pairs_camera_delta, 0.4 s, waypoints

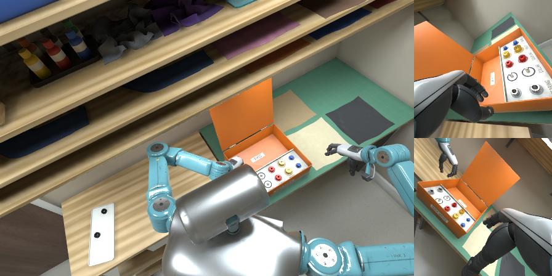R 537 100 938, 15 54 83, -55 -65 53, 96, tips 15 -12 123, 21 106 124, 4 106 125. L 144 162 1112, 16 53 83, -50 77 -40, 23, tips 15 -28 124, 21 -66 125, 4 -66 125. Base. Camera 1178, -16 -54 -83

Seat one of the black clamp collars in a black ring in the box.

R: position x=+0 y=+0 z=+0 rotation rx=+0.1 ry=+0.1 rz=+0.1 | L: position x=-143 y=-33 z=+72 rotation rx=-0.2 ry=-0.1 rz=+0.3 grip=-1 thumb thumb_x=+0 thumb_y=+0 thumb_z=+0 index index_x=+0 index_y=+0 index_z=+0 middle middle_x=+0 middle_y=+0 middle_z=+0
